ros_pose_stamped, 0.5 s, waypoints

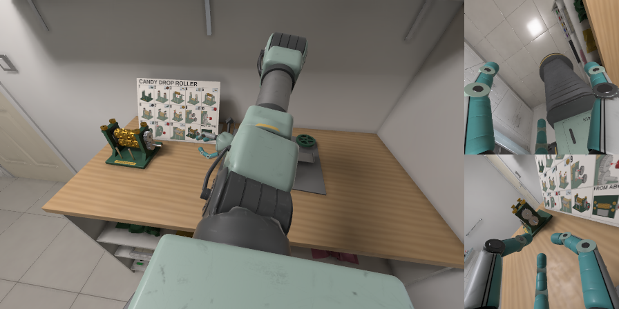R 256 -626 132, 93 -26 -25, -31 -26 -91, 36, tips 0 -26 147, 23 13 147, -23 13 146. L 452 11 433, 0 0 -100, 0 -100 0, 142, tips 0 82 147, 71 -41 147, -71 -41 147. Base. Head -80 42. Camera 39 -86 584, 13 -73 -67, -98 -18 0
right_pose: {position: {x: 0.2557, y: -0.6259, z: 0.1322}, orientation: {x: -0.575, y: 0.540, z: -0.545, w: 0.283}}
right_gripper: {position: 0.0360}
right_thumb: {thumb_x: 0.0000, thumb_y: -0.0259, thumb_z: 0.1466}
right_index: {index_x: 0.0226, index_y: 0.0129, index_z: 0.1467}
right_middle: {middle_x: -0.0225, middle_y: 0.0130, middle_z: 0.1461}
left_pose: {position: {x: 0.4519, y: 0.0109, z: 0.4329}, orientation: {x: -1.000, y: 0.000, z: 0.001, w: 0.001}}
left_gripper: {position: 0.1421}
left_thumb: {thumb_x: 0.0000, thumb_y: 0.0820, thumb_z: 0.1466}
left_index: {index_x: 0.0711, index_y: -0.0410, index_z: 0.1465}
left_middle: {middle_x: -0.0711, middle_y: -0.0410, middle_z: 0.1465}
base: {forward: 0.0000, left: 0.0000, turn_left: 0.000}
head: {pan: -1.394, tilt: 0.734}

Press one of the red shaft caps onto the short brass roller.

right_pose: {position: {x: 0.1313, y: -0.6351, z: 0.0597}, orientation: {x: -0.317, y: 0.798, z: -0.477, w: 0.186}}
right_gripper: {position: 0.0361}
right_thumb: {thumb_x: 0.0000, thumb_y: -0.0258, thumb_z: 0.1462}
right_index: {index_x: 0.0222, index_y: 0.0130, index_z: 0.1460}
right_middle: {middle_x: -0.0227, middle_y: 0.0132, middle_z: 0.1462}
left_pose: {position: {x: 0.4520, y: 0.0109, z: 0.4328}, orientation: {x: -1.000, y: 0.000, z: 0.001, w: 0.001}}
base: {forward: -0.0002, left: 0.0001, turn_left: 0.000}
head: {pan: -1.392, tilt: 0.734}
